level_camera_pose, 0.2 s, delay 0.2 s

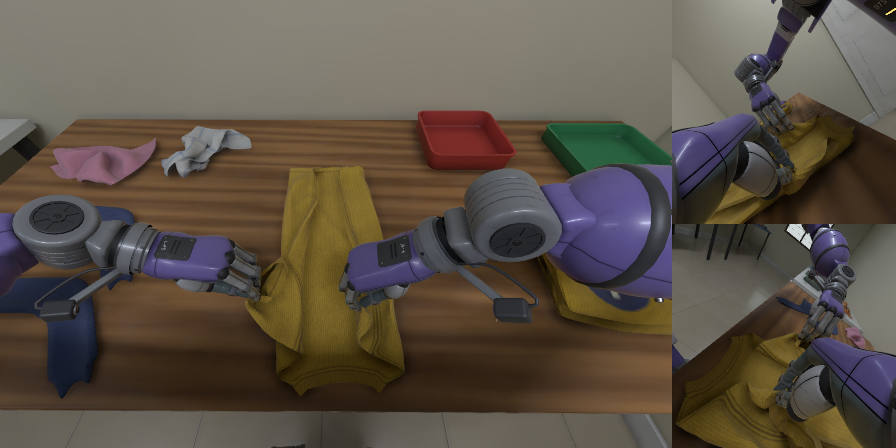R 46 379 153, -7 100 1, -100 -7 3, 0, tips 18 51 120, 23 60 127, 5 54 125, -13 50 122. L -138 378 167, 42 91 0, -91 42 0, 0, tips 17 -50 120, 23 -61 127, 5 -51 123, -13 -49 122. Base. Head 0 52. Camera 436, 0 78 62, 100 0 0
R512595288493600501400493503000t500500500i500500500m500500500r500500500 L465595292542591500409542500000t500500500i500500500m500500500r500500500 B500500500 E500500

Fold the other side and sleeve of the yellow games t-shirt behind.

R510595288493600501400493503000t503530480i497470485m500488493r500501500 Lt504471481i497530485m500509495
